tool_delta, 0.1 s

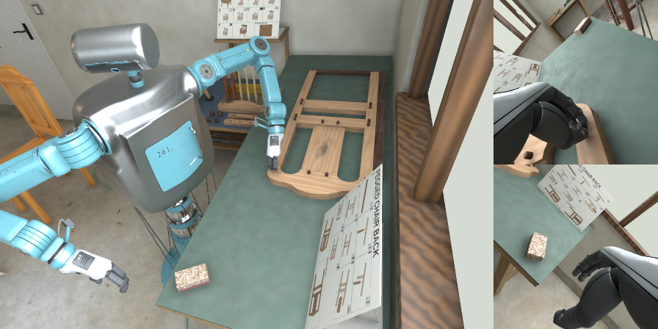R -457 729 419, 0 100 0, 97 0 -25, 64, tips 15 7 124, 21 86 125, 5 86 125. L 4 851 959, 0 100 0, 10 0 100, 3, tips 15 -36 124, 24 -55 125, 6 -53 125. Base. Camera 896, -8 65 75, 99 13 0

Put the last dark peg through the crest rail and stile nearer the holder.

R500500500500500500501t499500500i500500500m500501500 L500500500500500500497t500497499i500502499m500502500 B500500500
